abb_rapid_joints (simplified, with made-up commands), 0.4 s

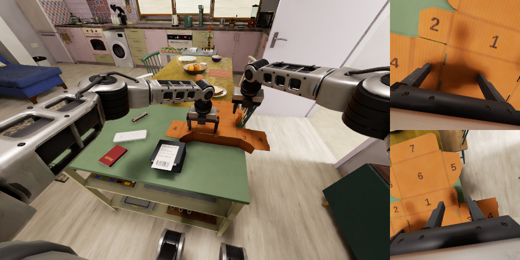R joints 94 8 -108 45 94 -68 39, 650 -99 85, 29 -1 -96, -2 -100 0, 50. L joints 86 11 -102 59 88 -72 50, 574 69 15, 13 0 -99, 2 -100 0, 110. Torso joints 206. Base. Camera 119 16 432, 72 14 -68, 19 -98 0
T_ROB_R: MoveAbsJ [94.4,8.1,-107.9,45.2,94.5,-67.6,39.2], v10, fine, tool0;
T_ROB_R: g_MoveTo 50.4;
T_ROB_L: MoveAbsJ [86.4,11.5,-102.3,59.1,88.0,-72.2,50.4], v10, fine, tool0;
T_ROB_L: g_MoveTo 109.7;
Set_torso [206.1];
Set_base [0.0,0.0,0.0];

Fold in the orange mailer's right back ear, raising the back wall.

T_ROB_R: MoveAbsJ [92.2,6.8,-107.6,41.9,94.2,-66.6,36.7], v40, fine, tool0;
T_ROB_L: MoveAbsJ [84.4,11.0,-103.0,58.1,88.1,-71.1,48.5], v40, fine, tool0;
T_ROB_L: g_MoveTo 110.0;
Set_torso [205.0];
